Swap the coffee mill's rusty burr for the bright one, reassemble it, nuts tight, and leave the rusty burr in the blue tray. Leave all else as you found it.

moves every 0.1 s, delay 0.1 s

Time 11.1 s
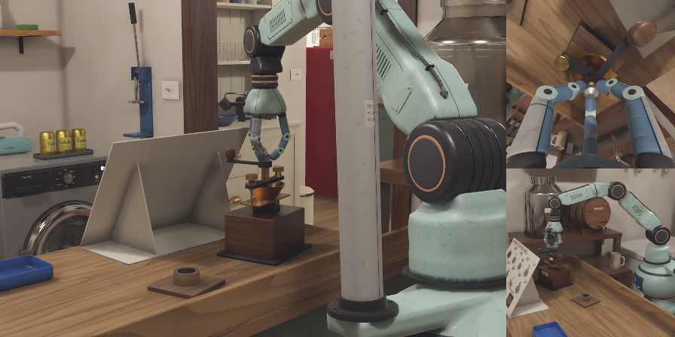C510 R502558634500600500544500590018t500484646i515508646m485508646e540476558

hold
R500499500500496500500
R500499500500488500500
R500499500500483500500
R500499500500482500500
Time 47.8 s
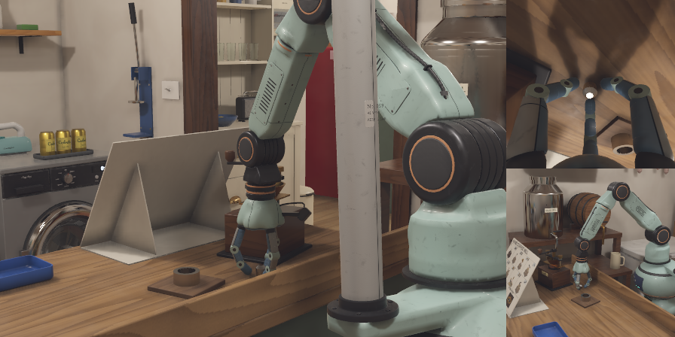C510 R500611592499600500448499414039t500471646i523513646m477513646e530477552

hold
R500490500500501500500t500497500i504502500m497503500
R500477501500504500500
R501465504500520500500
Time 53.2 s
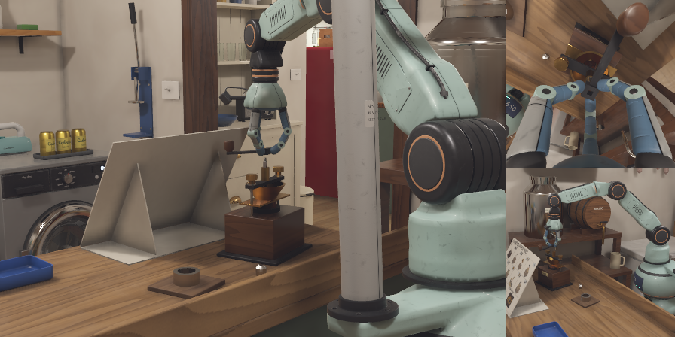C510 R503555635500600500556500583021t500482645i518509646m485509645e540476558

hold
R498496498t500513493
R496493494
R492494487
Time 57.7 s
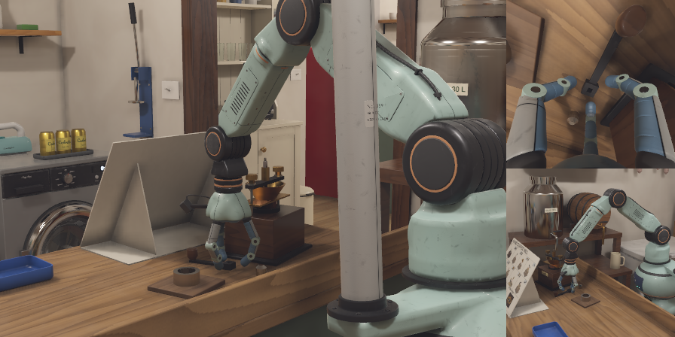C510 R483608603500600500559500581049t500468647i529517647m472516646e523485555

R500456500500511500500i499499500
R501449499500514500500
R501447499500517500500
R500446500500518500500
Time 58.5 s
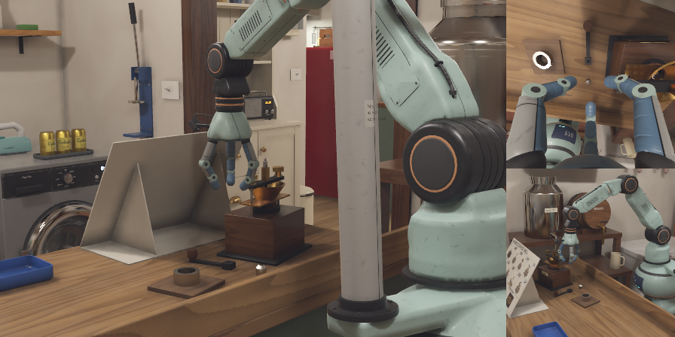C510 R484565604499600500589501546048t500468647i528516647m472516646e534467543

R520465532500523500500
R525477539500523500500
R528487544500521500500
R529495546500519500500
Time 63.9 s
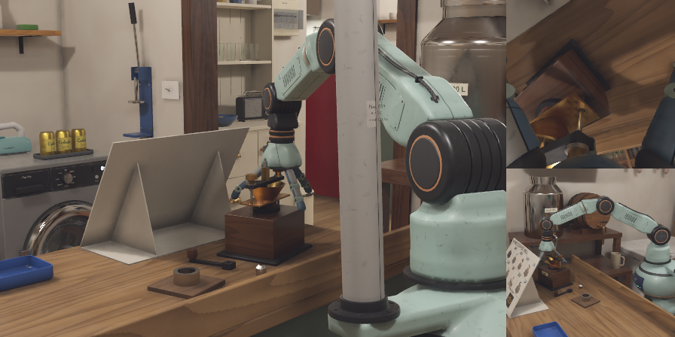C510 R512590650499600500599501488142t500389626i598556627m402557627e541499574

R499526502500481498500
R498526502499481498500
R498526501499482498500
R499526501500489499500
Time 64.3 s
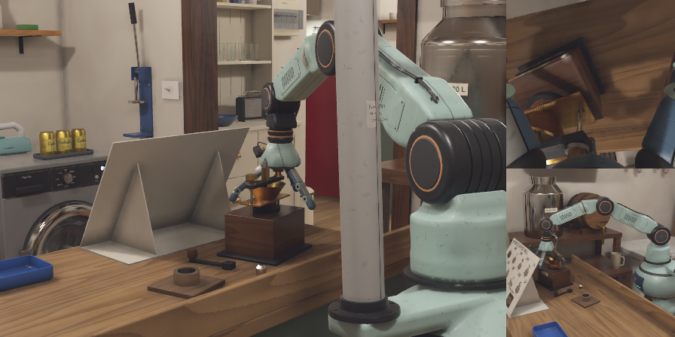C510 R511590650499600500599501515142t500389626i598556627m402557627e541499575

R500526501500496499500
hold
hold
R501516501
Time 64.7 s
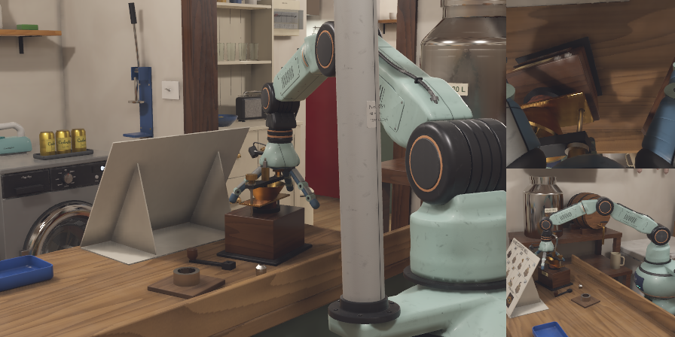C510 R511590651499600500597501524142t500389626i598556627m402557627e541500575

R500505501
R500491500500499499500
R498477497501498499500
R491470487501493499500
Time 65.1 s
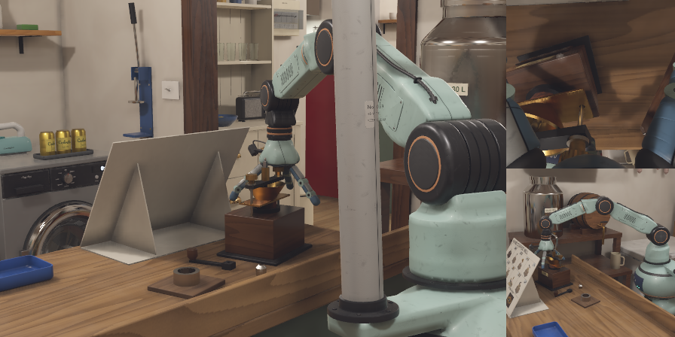C510 R511587650500600499597501525142t500389626i598556627m402557627e541498574

R484472474500488499500
R479475465500485500500
R476475460499482500500
R474474457499481500500
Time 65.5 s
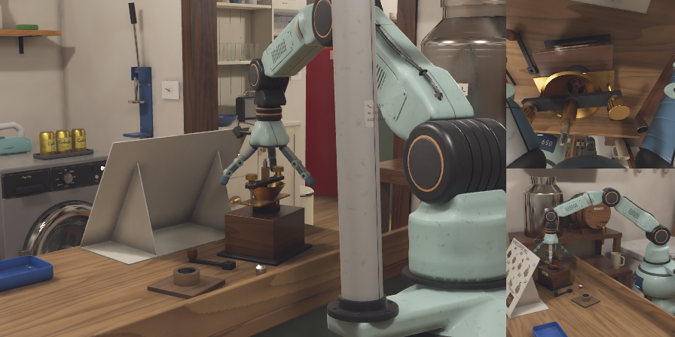C510 R503575639500600501590500543142t500389626i598556627m402557627e539486565

R475475459499481500500
R479478465499484499500
R483485473499488499500
R489498484499493500500
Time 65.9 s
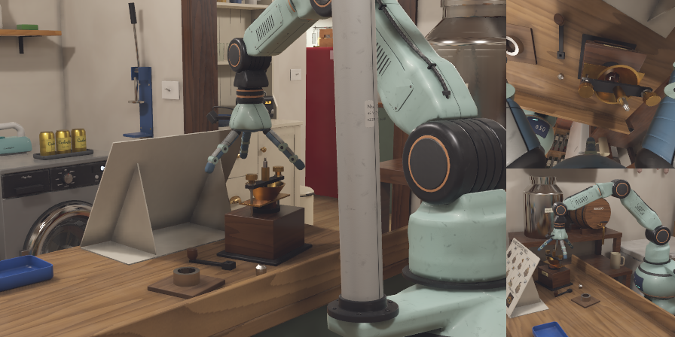C510 R494564622501600501576499565142t500389626i598556627m402557627e537473553

R496508492499496500500
R499509497
hold
hold
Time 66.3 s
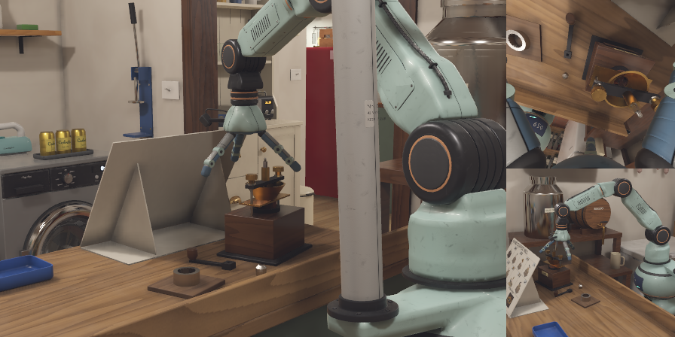C510 R492566619501600500572499569142t500389626i598556627m402557627e536472551

R500500500
R500502500
R501508500500500501500
R501516500
R501524500
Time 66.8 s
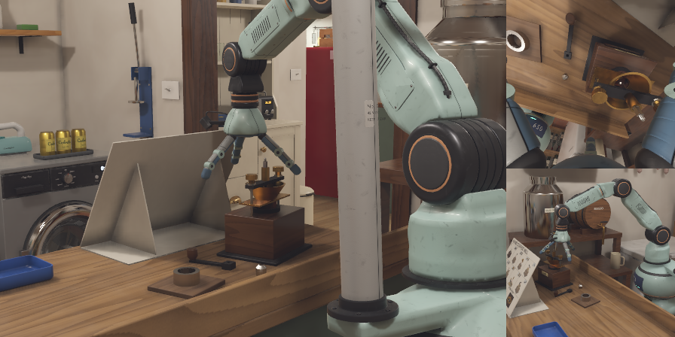C510 R492568619500600500572500569142t500389626i598556627m402557627e536472551

R501531500
R500534500
R500532500
R500527499
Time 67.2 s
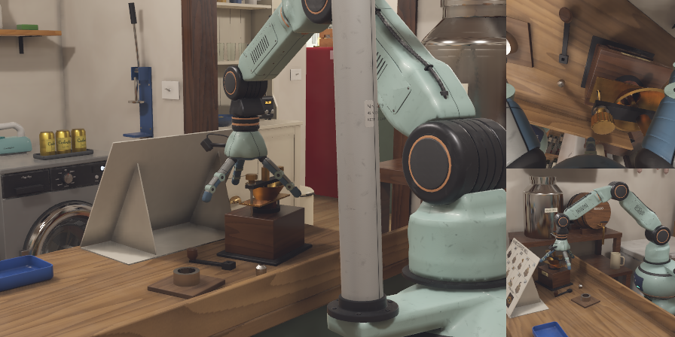C510 R492581619500600500572500569142t500389626i598556627m402557627e534476554

R500521500
R500516500
R500511500
R500509499
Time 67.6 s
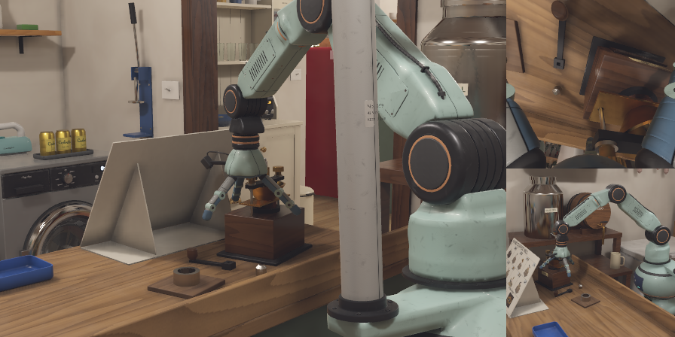C510 R492590619500600500572500569142t500389626i598556627m402557627e532480557

R500511499
R500511499
R500511499
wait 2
R500518499
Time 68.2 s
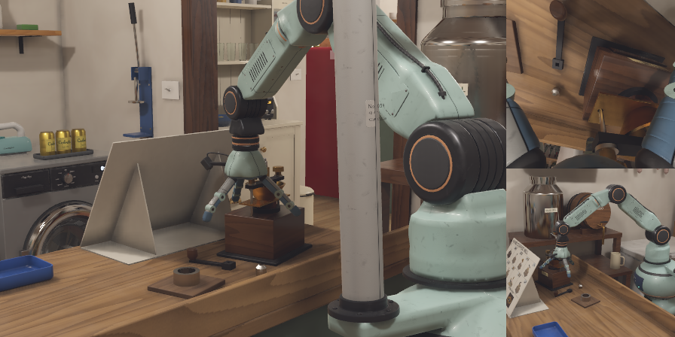C510 R492590619500600501572499569142t500389626i598556627m402557627e532480557

R500523499499499501500
R501524498498493500500
R502524497498486500500
R502524496498483500500
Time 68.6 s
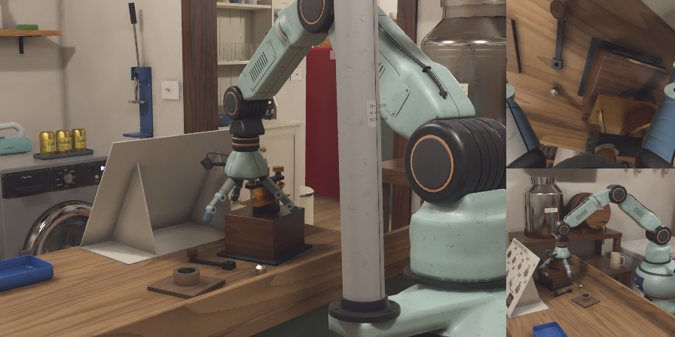C510 R492590619500600502569499572142t500389626i598556627m402557627e532481557

R502524496497482500500
R502524497497481500500
R502524497498481500500
R502524497498481500500
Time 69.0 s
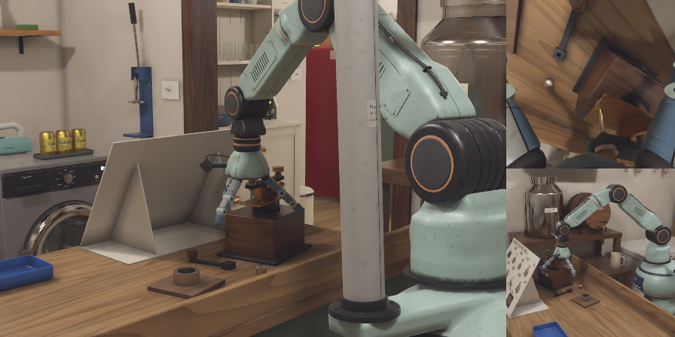C510 R493590618500600502549498587142t500389626i598556627m402557627e532480557

R502524497497482500500
R502524497497489500500
R501524498
hold
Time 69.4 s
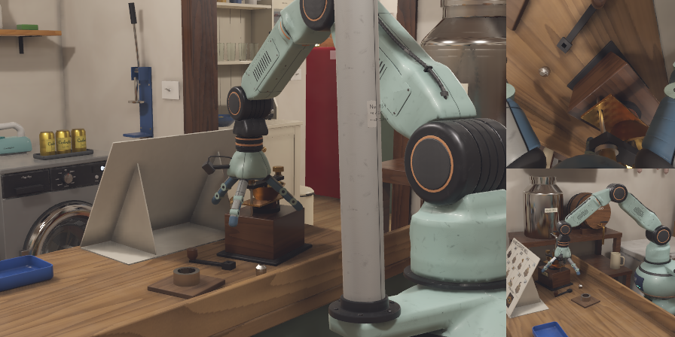C510 R494590618499600502528498596142t500389626i598556627m402557627e533479557

hold
R501515498
R501505498
R500491499
R500476500499504500500
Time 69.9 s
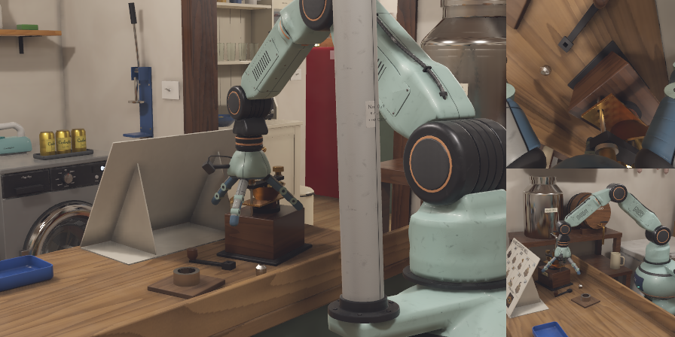C510 R494590618500600501528499596142t500389626i598556627m402557627e533479556

R501462502500520500500
R502457503500536500500
R502456504499546501500
R502458505499550501500
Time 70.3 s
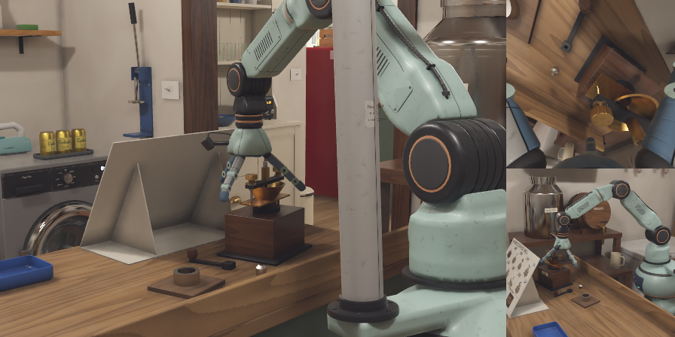C510 R494575618500600501554500584142t500389626i598556627m402557627e536474552

R503461505500548500500
R502466504500543500500
R501475503500532500500
R501484502499521500500
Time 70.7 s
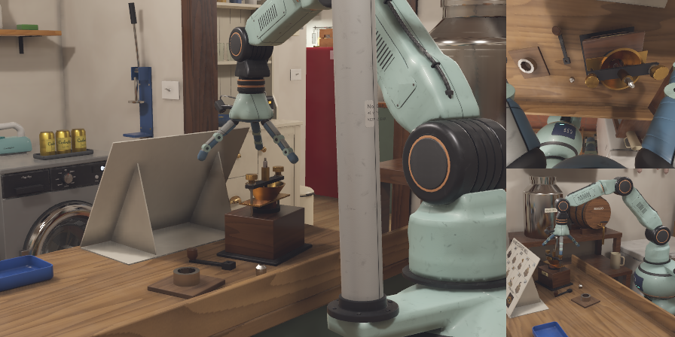C510 R495558621499600501596501529142t500389626i598556627m402557627e539470549

R500493501499510500500
hold
hold
hold
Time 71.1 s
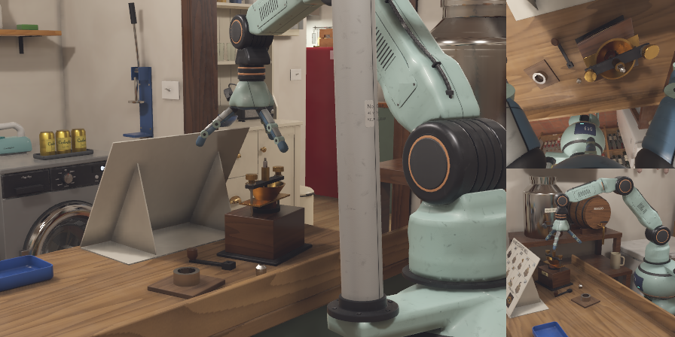C510 R495553621499600500600501510142t500389626i598556627m402557627e539469549

hold
hold
R500502500
hold
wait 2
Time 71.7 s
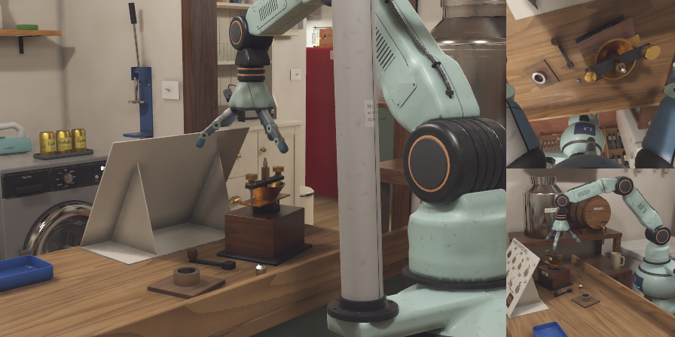C510 R495554621499600500599501510142t500389626i598556627m402557627e539469549

Rt500508508i492495508m507496507
Rt500522517i483490515m516490514
Ri483490514m516490513
Rt500520512i482490512m518489512
Rt500529512i481489510m519489510
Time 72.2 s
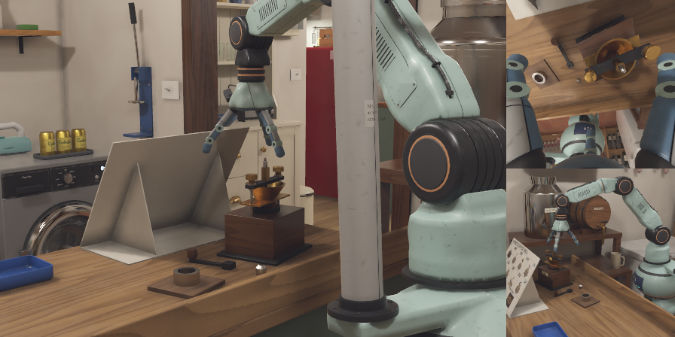C510 R495554621499600500599501510142t500406641i584548639m415549638e539469549

Rt500529511i480489509m520489509
Rt500523507i480488507m520489507
Rt500513503i480488505m520488505
Rt500507501i479488503m520488503
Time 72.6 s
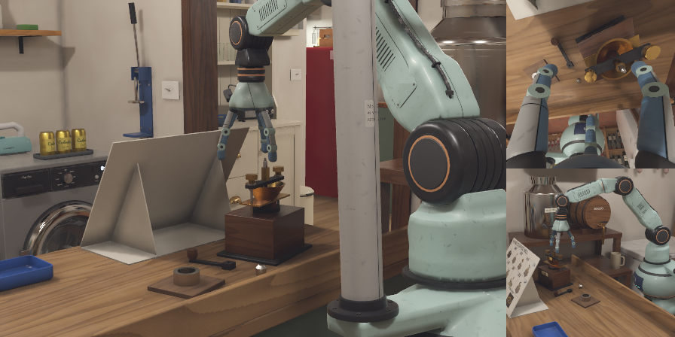C510 R495554621499600500599501510120t500439654i561535651m438536650e539469549

Rt500506500i480489501m521488501
Rt500506499i485491499m517490499
Rt500508499i489494498m513493498
Rt500510498i492495497m510495497
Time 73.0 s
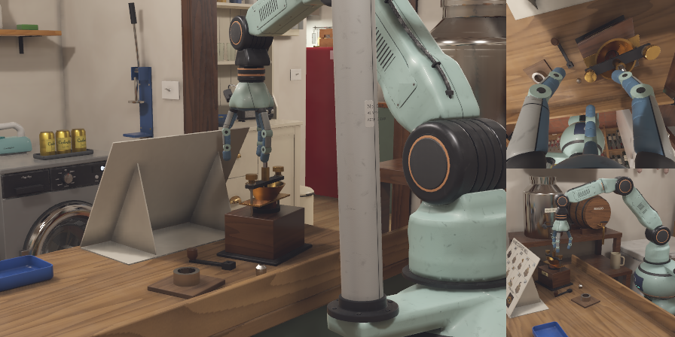C510 R495554621499600500599501510075t500449655i537521653m463521652e539469549

Rt500512497i493496497m508496497
Rt500512496i493496496m507496496
R500499500t500512495i493496496m505497497
Rt500510495
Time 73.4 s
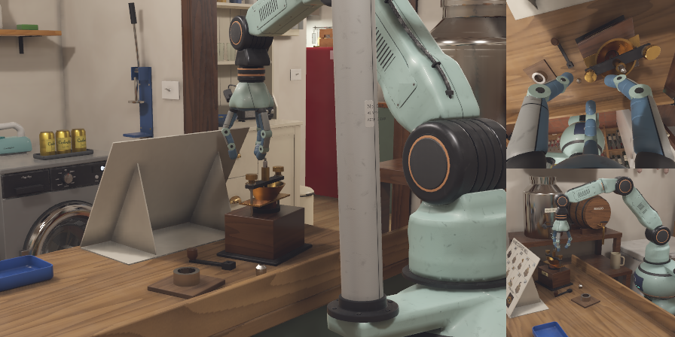C510 R495554621499600500599501510050t500463651i527516649m474515648e539469549

Ri498499499
hold
Rt500501500
R500505500
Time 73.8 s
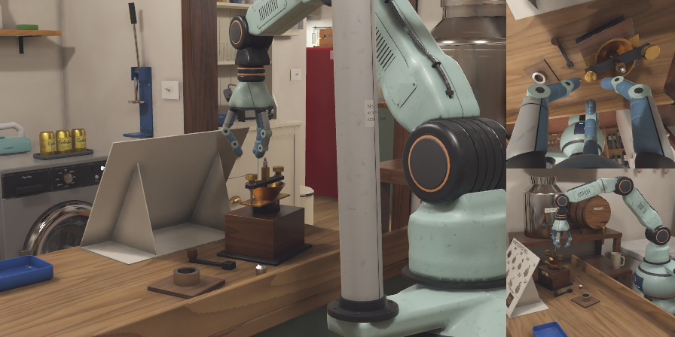C510 R495554621499600500599501510038t500473646i523513647m477514647e539469549

R500512500
R500519500500500499500
R499525500
R499525500
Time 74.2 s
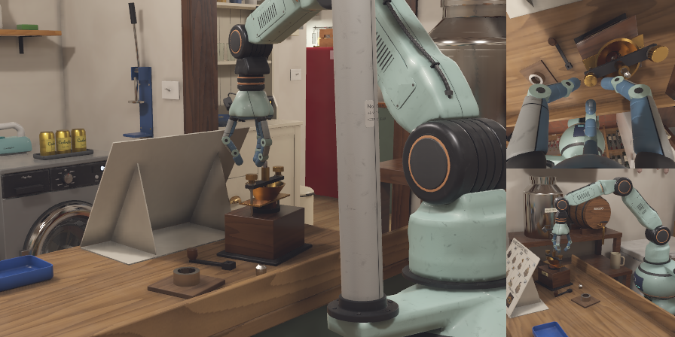C510 R495560621500600500600500510038t500473647i523513647m477514647e538470550

R500520500
R501512500
hold
hold
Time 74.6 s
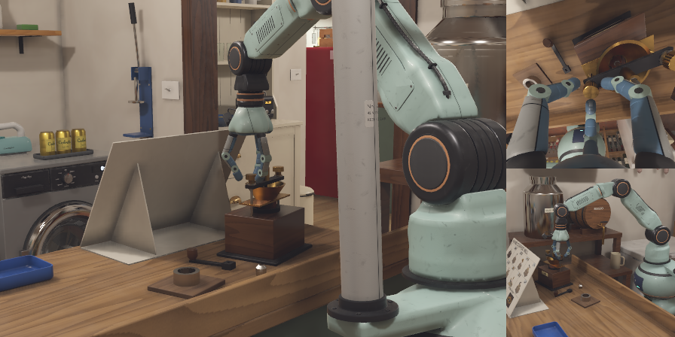C510 R495567621500600500600500510038t500473647i523513647m477514647e537473552

hold
Rt500511500i490494500m510494500
Rt500504499i496498499m504497499
Rt500504500i497498500m503498500
Rt500505500i496498500m505497500
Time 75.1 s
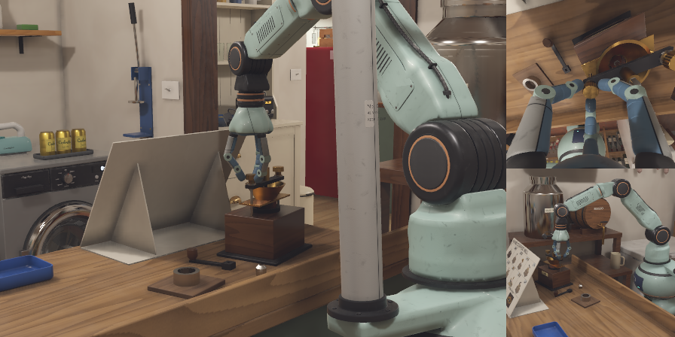C510 R495567621500600500600500510025t500480647i518510647m482510647e537473552

Rt500504500i496498500m504498500
Rt500500499i495497500m504498500
R500501500t500505498i495497497m505497497
Rt500509496i490494494m509494494
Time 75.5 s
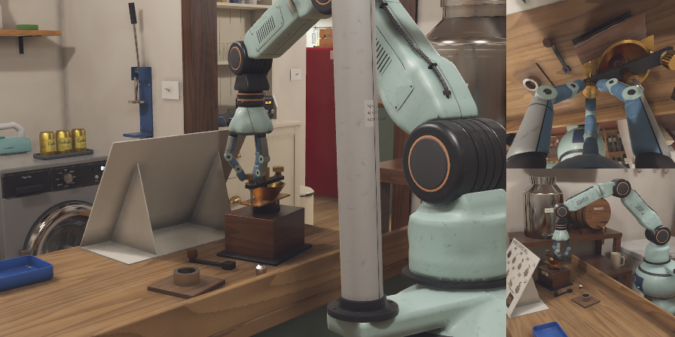C510 R495567621500600500600500510022t500481647i516510647m484509647e537473552

R500500500500487500500t500510496i490494494m510494494
R500500500500463500500
R500500500500447500500i491493495
R500500500500441499500i490492495m511495495
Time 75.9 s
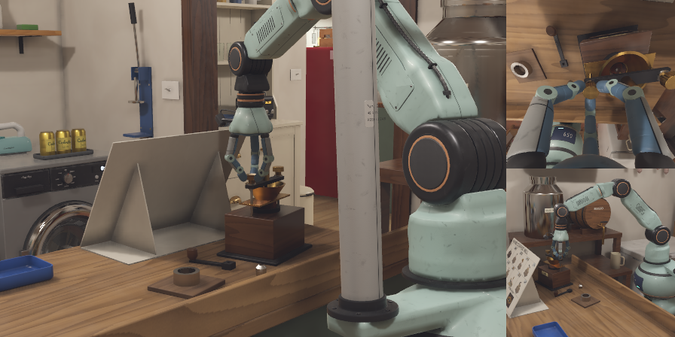C510 R495567621500600500589500545020t500482646i515510646m485508646e537473552

R500500500500441499500t500510496i489491494m512494494
R500500500500440499500t500511495i487490493m514493493
R500500500499441500500t500512495i487490492m514492492
R499500500499441500500
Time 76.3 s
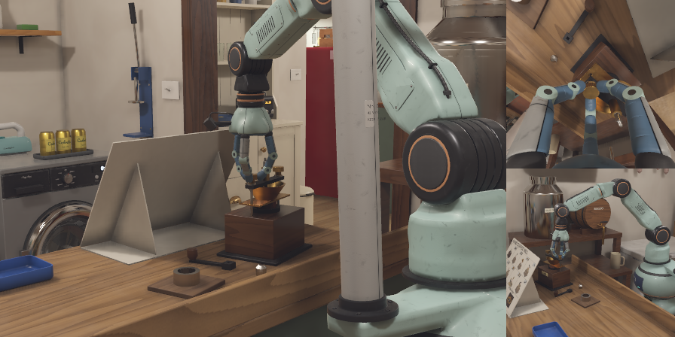C510 R495567621500600501521499598019t500483646i515510646m485509646e537472552

R499499500500441499500
R500499499500441499500
R500500499500441499500
R500500499499441499500
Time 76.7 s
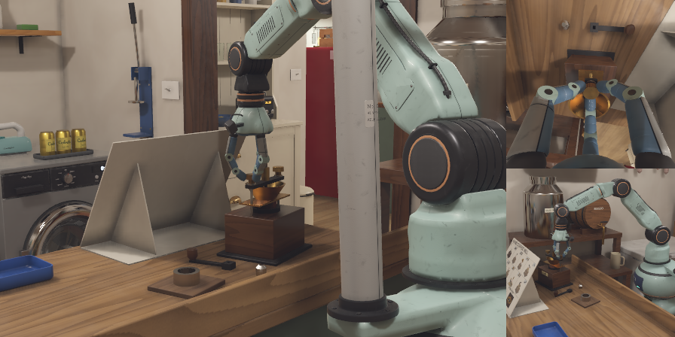C510 R495567621500600500437500578019t500483646i515510646m485509646e537472552

R500500499499440499500
R500500500499440500500
R500499499500441500500i488489493m515493492
R500499499500441499500
